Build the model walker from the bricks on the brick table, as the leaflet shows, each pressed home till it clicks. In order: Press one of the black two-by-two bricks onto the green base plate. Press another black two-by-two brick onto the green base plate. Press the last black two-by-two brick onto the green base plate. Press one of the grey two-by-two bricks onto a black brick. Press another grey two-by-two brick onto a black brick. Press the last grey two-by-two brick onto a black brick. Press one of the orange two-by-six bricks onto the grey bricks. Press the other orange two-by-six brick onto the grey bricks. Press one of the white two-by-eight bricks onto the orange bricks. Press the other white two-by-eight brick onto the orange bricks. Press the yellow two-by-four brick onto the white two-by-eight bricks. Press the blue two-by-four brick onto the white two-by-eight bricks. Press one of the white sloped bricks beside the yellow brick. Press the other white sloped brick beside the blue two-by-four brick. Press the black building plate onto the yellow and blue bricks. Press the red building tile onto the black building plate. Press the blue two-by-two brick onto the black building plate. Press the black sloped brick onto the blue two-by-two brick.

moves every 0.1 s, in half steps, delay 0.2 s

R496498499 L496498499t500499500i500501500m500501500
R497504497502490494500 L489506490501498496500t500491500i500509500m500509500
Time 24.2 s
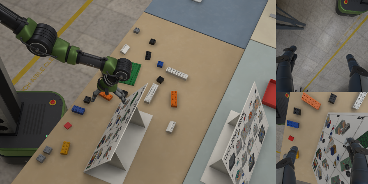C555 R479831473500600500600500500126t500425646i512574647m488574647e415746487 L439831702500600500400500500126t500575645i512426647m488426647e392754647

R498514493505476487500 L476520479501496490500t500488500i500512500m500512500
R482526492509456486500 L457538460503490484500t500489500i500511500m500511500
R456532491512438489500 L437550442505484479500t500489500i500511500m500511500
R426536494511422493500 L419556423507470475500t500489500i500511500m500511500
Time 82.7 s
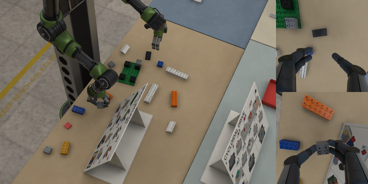C555 R467863490508599507600492501025t500480644i512522646m488522646e414772531 L544853585500600500536500593052t500535646i512466647m488466647e479770627

R569492581512376483500
R571492582510376482500
R571490582508376482500
R571490584507374481500
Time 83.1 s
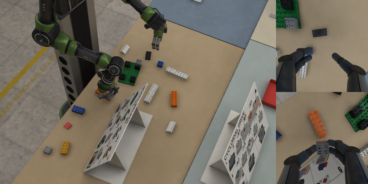C555 R478861504506598520574482564025t500480644i512522646m488522646e410771523 L544853585500600500536500593052t500535646i512466647m488466647e479770627

R571490584502374482500
R571494584500374481500t500528486i500472488m500472488
R571496584496376482500
R569498583492376480500
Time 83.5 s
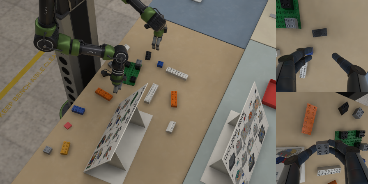C555 R489860517498597525513475596025t500480644i512522646m488522646e412772516 L544853585500600500536500593052t500535646i512466647m488466647e479770627

R565496582488376479500
R558494577486380480500
R554492569483388481500
R544502557482406483500
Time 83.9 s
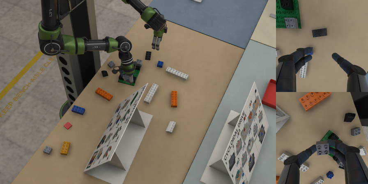C555 R500860531492598517445481581025t500480644i512522646m488522646e417773512 L544853585500600500536500593052t500535646i512466647m488466647e479770627

R535514546484426484500
R522526529491452489500
R511532517
R502526505
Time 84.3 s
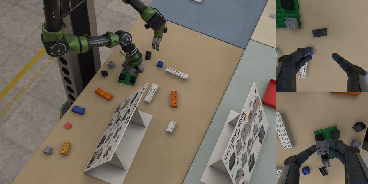C555 R508860541495600503408494540025t500480644i512522646m488522646e421774511 L544853585500600500536500593052t500535646i512466647m488466647e479770627

hold
hold
hold
hold
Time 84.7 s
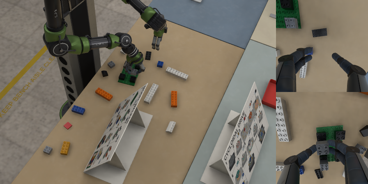C555 R509864542497600501404497529025t500480644i512522646m488522646e423774512 L544853585500600500536500593052t500535646i512466647m488466647e479770627

R500508500499502502500
R501516498
R501526498
R500528500t500527487
R500524500
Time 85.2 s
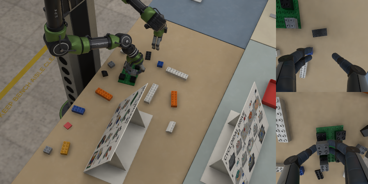C555 R509865542497600501405497530025t500480644i512522646m488522646e424774512 L544853585500600500536500593052t500535646i512466647m488466647e479770627

R500518500
R498512499
R498510499
R498512499
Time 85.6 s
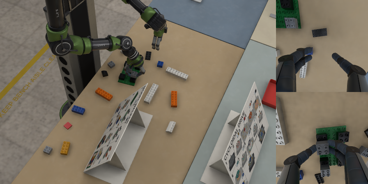C555 R510869542496600501405496530025t500480644i512522646m488522646e426774513 L544853585500600500536500593052t500535646i512466647m488466647e479770627

R498516499
R498518499
R498520499
R498514499
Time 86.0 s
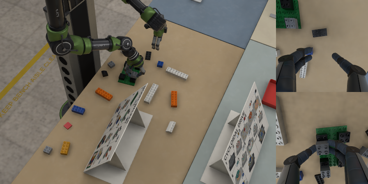C555 R510870542496600501405496530025t500480644i512522646m488522646e426774513 L544853586500600500536500593052t500535646i512466647m488466647e479770626

hold
R498510499t500530485i500474490m500474490
R498504499
hold
R498504499
